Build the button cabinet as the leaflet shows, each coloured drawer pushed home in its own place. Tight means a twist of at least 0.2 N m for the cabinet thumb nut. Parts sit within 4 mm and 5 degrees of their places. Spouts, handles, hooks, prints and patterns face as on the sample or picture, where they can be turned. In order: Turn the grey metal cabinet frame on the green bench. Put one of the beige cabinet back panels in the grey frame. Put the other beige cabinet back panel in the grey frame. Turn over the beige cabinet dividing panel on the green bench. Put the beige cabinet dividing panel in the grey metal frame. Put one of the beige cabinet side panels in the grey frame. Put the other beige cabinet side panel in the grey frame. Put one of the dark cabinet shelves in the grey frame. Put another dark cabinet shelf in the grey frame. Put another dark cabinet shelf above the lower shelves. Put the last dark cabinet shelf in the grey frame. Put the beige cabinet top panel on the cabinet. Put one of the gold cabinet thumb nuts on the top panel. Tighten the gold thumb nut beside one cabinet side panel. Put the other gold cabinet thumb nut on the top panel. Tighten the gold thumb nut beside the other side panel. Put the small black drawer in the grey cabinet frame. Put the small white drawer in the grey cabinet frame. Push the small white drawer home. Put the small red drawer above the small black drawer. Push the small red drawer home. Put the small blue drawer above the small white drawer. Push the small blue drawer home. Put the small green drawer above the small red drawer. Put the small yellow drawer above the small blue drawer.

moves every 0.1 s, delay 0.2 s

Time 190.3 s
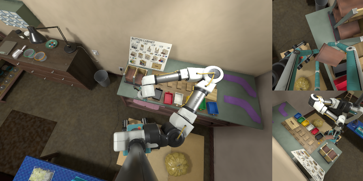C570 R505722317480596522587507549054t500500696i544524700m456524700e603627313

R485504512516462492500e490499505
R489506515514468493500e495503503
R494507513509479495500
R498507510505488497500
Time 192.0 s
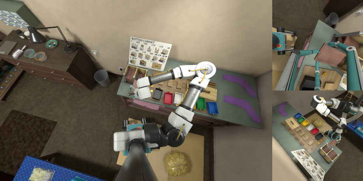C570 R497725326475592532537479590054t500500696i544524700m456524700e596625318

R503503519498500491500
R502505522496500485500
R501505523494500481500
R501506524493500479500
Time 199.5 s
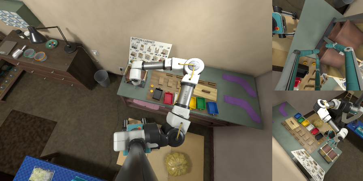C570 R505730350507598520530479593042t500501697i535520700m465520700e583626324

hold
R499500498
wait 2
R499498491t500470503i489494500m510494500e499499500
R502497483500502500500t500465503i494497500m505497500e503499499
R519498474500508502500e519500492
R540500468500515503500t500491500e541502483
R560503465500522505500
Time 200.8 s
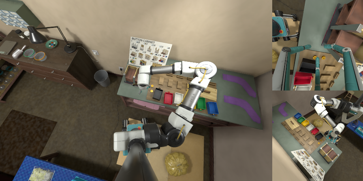C570 R519729340506598519546480586055t500466700i529517700m470517700e600625315

R584505490499541507500e574542427
R586505497499544507500
R587505502499546507500
R587505505499546506500
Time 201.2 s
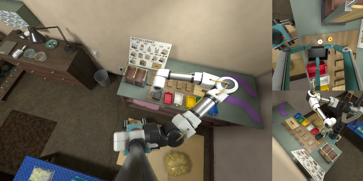C570 R547731332504599516580487559055t500466700i529517700m470517700e626633294

R587505507499546506500
R587505507499547506500
R587505508499547505500
R588505507499547505500
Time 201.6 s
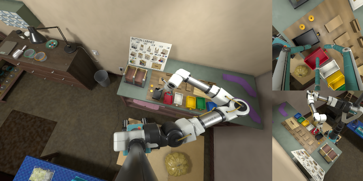C570 R574732334504599513599495513055t500466700i529517700m470517700e641648268

R588505507499547504500
R587504507499547504500
R587504507499547504500
R587505506498546504500e499504497
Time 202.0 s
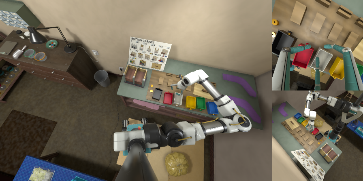C570 R602734337503600509592501462055t500466700i529517700m470517700e645657250

R587505506498546503500e499501504
R587506504498546503500e499498510
R587506502498546502500e498494516
R587506499498546502500
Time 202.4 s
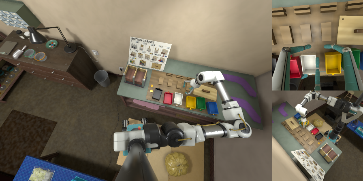C570 R630735340501600506561504421055t500466700i529517700m470517700e646660244

R586507498498546501500
R585507497498545501500
R580508496498543500500
R566510496498535499500
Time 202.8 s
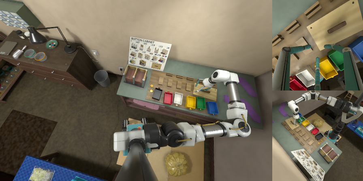C570 R658738340500600503515503401055t500466700i529517700m470517700e645660247

R548512496499526499500
R528512497500516499500
R513510497
hold
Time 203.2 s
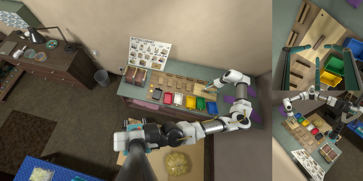C570 R680741340499600500474500404055t500466700i529517700m470517700e644656255

hold
hold
hold
hold
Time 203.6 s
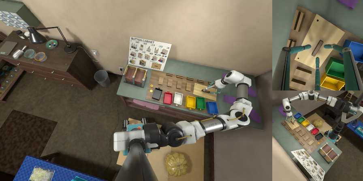C570 R684744340500600500467500406055t500466700i529517700m470517700e644655257

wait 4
R497505496
R496511496
R496517497
R497519498
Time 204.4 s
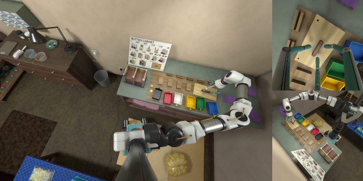C570 R684745340500600500467500406055t500466700i529517700m470517700e644655257

R498516499500499500500
R498510500
hold
hold
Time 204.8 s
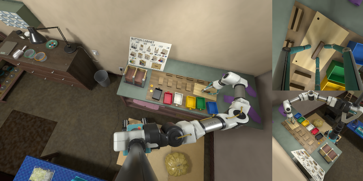C570 R684751340500600500467500405055t500466700i529517700m470517700e643656258

R497500498
hold
R497499497
hold
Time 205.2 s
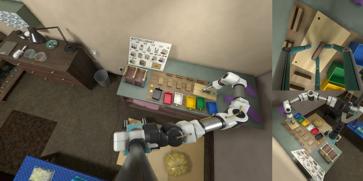C570 R684752341500600500468500405055t500466700i529517700m470517700e643656260

Rt500509500
Rt500509501
Rt500509501
Rt500510500
Rt500511499
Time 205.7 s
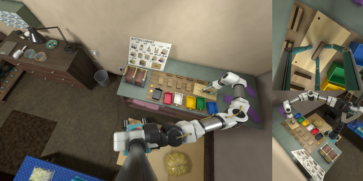C570 R684752341500600500468500405051t500473700i529517700m470517700e643656260

Rt500511498
Rt500511498
Rt500511498
Rt500510498
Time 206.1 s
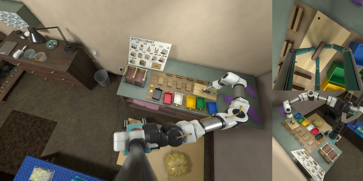C570 R684752341500600500468500405042t500486699i529517700m470517700e643656260

Rt500511498
Ri500497500
Rt500508498m501496500
Ri500495499
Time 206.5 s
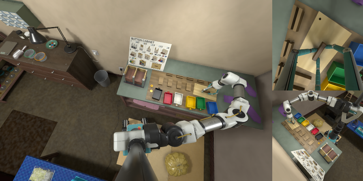C570 R684752341500600500468500405039t500493699i529520700m470519700e643656260

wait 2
R497491497
R497482496
R497470497
R494462497500498500500
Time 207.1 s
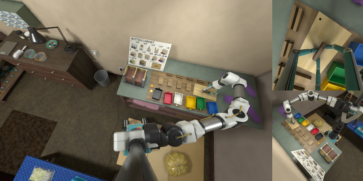C570 R684751341500600500468500405039t500493700i530520699m470520700e643656259

R479459500500490500500
R460461503499479500500
R440466505499468500500
R427470507499460500500
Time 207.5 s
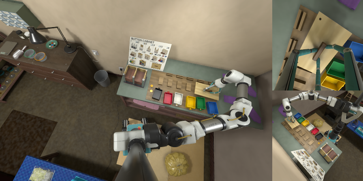C570 R683741341500600501470501404039t500493700i530520699m470520700e644655256

R420473508499456500500
R417473509500454500500
R416474510500454500500
R415474510500453501500
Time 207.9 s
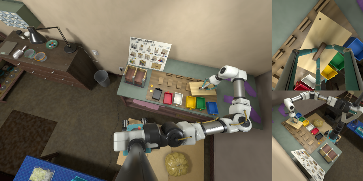C570 R662731344500600500509500400039t500493700i530520699m470520700e644656252

R415474510499453501500
R415475509499453501500
R416475509500453500500
R416475509500454500500
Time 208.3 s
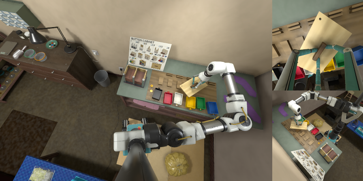C570 R636723348501600500557500418039t500493700i530520699m470520700e644654255

R416474510500453501500e484478547
R416475511499453501500e480475553
R416476513499453501500e476473556
R416478514500453500500e472475558
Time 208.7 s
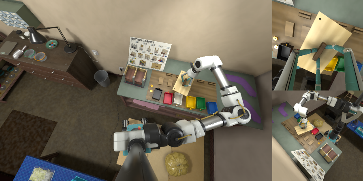C570 R610716351501600501590499457039t500493700i530520699m470520700e642649265

R417480516500453500500e467476560
R417483518500453501500e461477562
R417486521500456501500e455480564
R417488524500459501500e450481563
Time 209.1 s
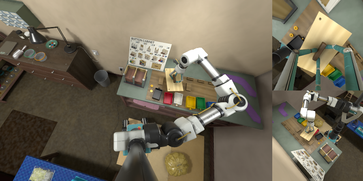C570 R584708356501600500600499508039t500493700i530520699m470520700e635641280

R416490525500463501500
R416491526500466500500
R416492526500469500500
R416493526500470500500
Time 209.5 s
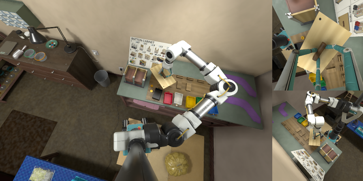C570 R558704364500600500585500552039t500493700i530520699m470520700e622634299

R416493526501471501500e428496549
R417493526501471501500e425497544
R418493526501472501500e421500540
R422495525501473501500e421504535
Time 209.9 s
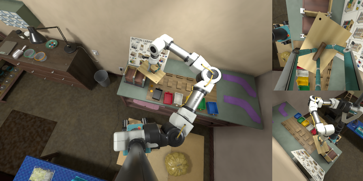C570 R532702373501600499563500578039t500493700i530520699m470520700e602631315

R438504519501479500500
R457512513501485500500
R476515506
R489513502
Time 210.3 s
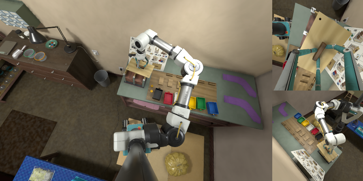C570 R509701381501600499538500593039t500493700i530520699m470520700e581629325

R496508499
hold
hold
hold
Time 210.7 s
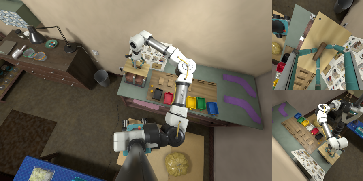C570 R503705383501600500531500595039t500493700i530520699m470520700e576631327

hold
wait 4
R497500491
R495501484
R492501477499500500500
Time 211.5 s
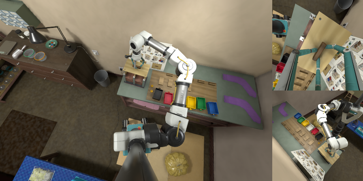C570 R503705383500600500531500595039t500493700i530520699m470520700e576632327

R492501475
R493502479
R495503486
R497504492
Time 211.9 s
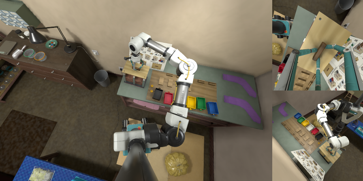C570 R501706378500600499531500595039t500493700i530520699m470520700e577631327

R498504496
R499504498
R499504498
R499504498
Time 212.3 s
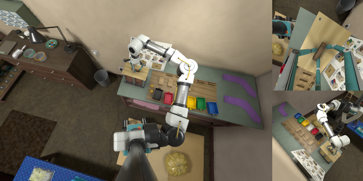C570 R500707375500600499531501595039t500493700i530520699m470520700e578632327

R499503498
R499502498
hold
hold
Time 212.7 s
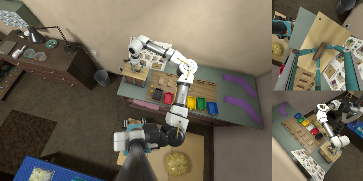C570 R500708375500600499531501595039t500493700i530520699m470520700e577632327

hold
R499503498
R499506498
R499508498
R499508498
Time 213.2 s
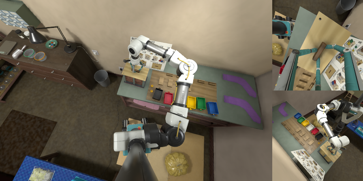C570 R500709375500600499531501595039t500493700i530520699m470520700e578633327

R499506498
R499505499
hold
hold
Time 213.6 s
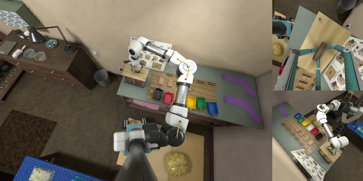C570 R500711374500600499531501595039t500493700i530520699m470520700e578634327

hold
Rt500504499i500498500m500498500
Rt500501500i501500500m501500500
R499501498t500499500m499500500
Rt500498500i502501500m498501500
R500501499t500498500i503501500m497501500
R500500500t500497500i503501500m497501500
Rt500488500i508503500m493503500
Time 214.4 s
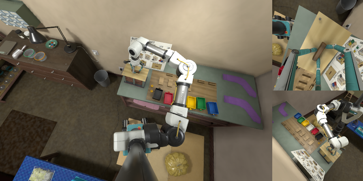C570 R500711375500600499531501595042t500491700i530521699m470521700e578634327

Rt500480499i509503500m491503499
Rt500480499i506501500m494501499
Ri501499500m499499500
Rt500495500i498498500m502498500
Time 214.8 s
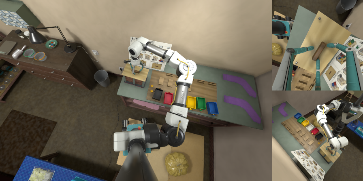C570 R500711375500600499531501595066t500474699i540524699m461524700e578634327

Ri497498500m504497500
Ri496498500m504497500
Ri496498500m504497500
Ri496498500m504498500
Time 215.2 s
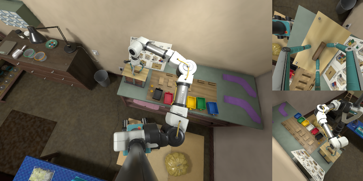C570 R500711375500600499531501595068t500466699i538522699m463522699e578634327

Ri496498500m504498500
Ri496497500m504498500
Ri496497500
R499496498
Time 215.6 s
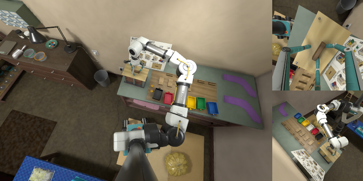C570 R500711375500600499531501595061t500466699i533520700m468519700e578634327

R499491499m501498500
R499484499
R499480499i499499500
R500482499m501499500
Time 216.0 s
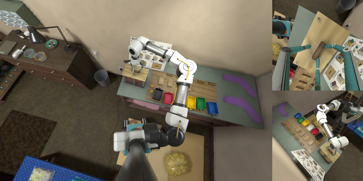C570 R500710375500600499531501595057t500466699i530518700m469518700e578634327

R500487499
R499493499
hold
hold
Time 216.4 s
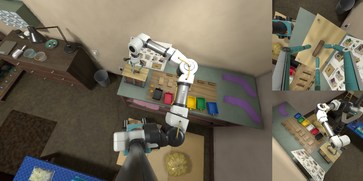C570 R501705376500600499531501595055t500466699i529517700m470517700e577631327

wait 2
Rt500499500i501501500m499501500
Rt500488503i511506503m489507503
Rt500469504i529517504m471517504
Rt500452502i543525501m457525501
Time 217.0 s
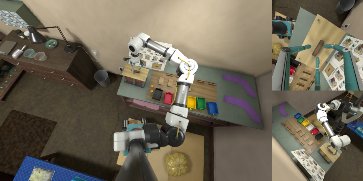C570 R501704376500600499531501595058t500465699i530518700m469517700e577631327

Rt500455497i540523496m461523496
Rt500473496
Rm491505497
hold
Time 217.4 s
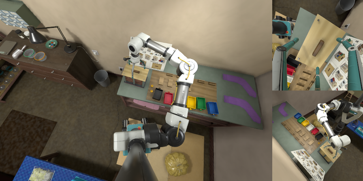C570 R501704376500600499531501595169t500409701i579545701m422545701e577631327

hold
Rt500499498i498499499m502499499
Rt500510502i487493504m513493504
Rt500517505i485491505m515491505
Rt500517504i485491504m515491504
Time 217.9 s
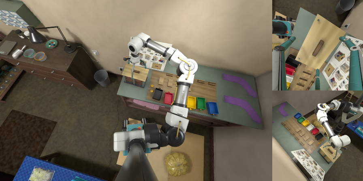C570 R501704376500600499531501595175t500404699i581547699m419547699e577631327

Rt500517503i485491503m515491503
Rt500517503i485491503m515491503
Rt500517502i485491502m515491502
Rt500517501i485491501m515491501
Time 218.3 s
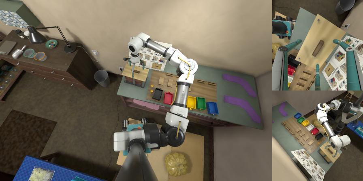C570 R501704376500600499531501595127t500429705i560535705m440535705e577631327

Rt500516500i486492500m514492500
Rt500514499i488494499m512494499
Rt500510499i491495499m509495499
Rt500508498i493496498m506496498
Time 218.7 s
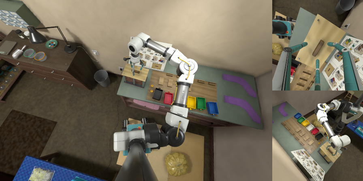C570 R501704376500600499531501595082t500451706i541524706m459523706e577631327

Rt500507498i495497498m505497498
Rt500507498i495497498m505497498
R500500498500501500500t500499491i502501488m498501488
R504500496500507500500t500502474i499499474m502499474
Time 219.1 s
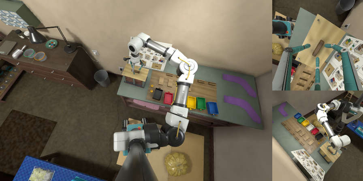C570 R501704376500600499531501595060t500463704i532518704m468518704e577631327

R510500495501516500500t500505467i497498467m504498467e503499499
R518502492501527499500t500508476i494496477m506497477
R525503490501537499500t500500499i500500499m500500499
R529505488500543500500t500506497i493496497m506496497
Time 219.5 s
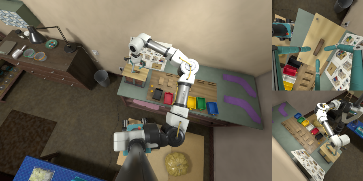C570 R503704375500600499540501591047t500469672i526515672m475515672e579631326

R531506488500546500500t500503497i498499497m502499497
R532508487500547500500t500502496m500500496
R533510485500547500500t500502499i499499499m501500499
R534512484500547500500t500501500i499500500m501500500
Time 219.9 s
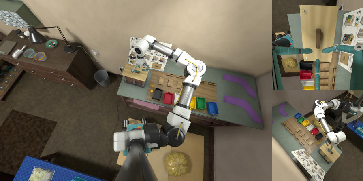C570 R512705372500600500577500564037t500474668i522512667m478512667e587629323

R534514484500548500500m501500500e527505487
R535516483500548500500i501501500m499500500e525505487
R535518482500548499500
R536520482500547499500
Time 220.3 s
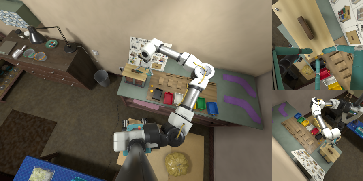C570 R523709368500600500599500517037t500475668i521513667m479513667e597630318

R537523481500547500500
R538525481500547500500
R538527480500548500500
R536530480500548500500e525513482
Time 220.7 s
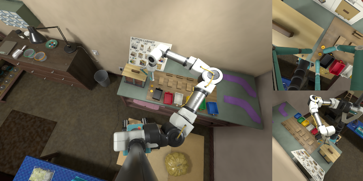C570 R534716363500600500594500466038t500475668i522513667m478513667e607631312

R534534481500547500500
R529543483500546500500
R521554486500543500500
R504564492500531500500
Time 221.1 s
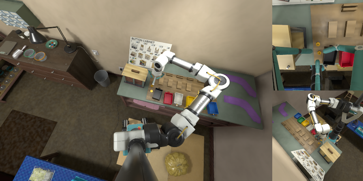C570 R546725357500600500564501423038t500475668i522513667m478513667e617635304

R489568499500519499500e481525524
R482561502e474523529
R483550503e475520526
R489534501
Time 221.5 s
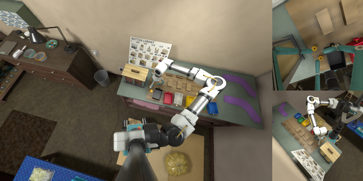C570 R547745355500600500536500407038t500475668i522513667m478513667e618642304

R494521499
hold
hold
hold
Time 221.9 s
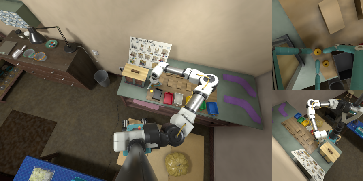C570 R544756356501600500534500406038t500475668i522513667m478513667e613646310

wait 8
R500500499
hold
hold
R500504498
R500508498
R500512498
